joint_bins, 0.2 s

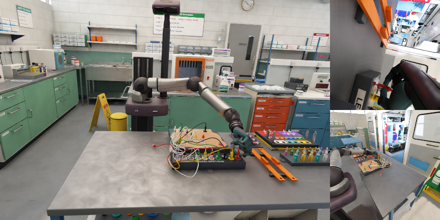R joints -81 85 -64 59 -4 27 17, 618 453 57, 62 -59 -52, 70 71 3, 0, tips 19 34 107, 19 54 109, 6 45 63, -10 43 56, -22 42 51. Torso joints 699. Base. Camera 1384 43 506, -95 8 -30, 7 100 5

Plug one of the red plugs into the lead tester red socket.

129 129 130 128 129 127 128 0 128 128 128 128 128 128 128 128 128 128 128 128 128 128 128 128 128 128 128
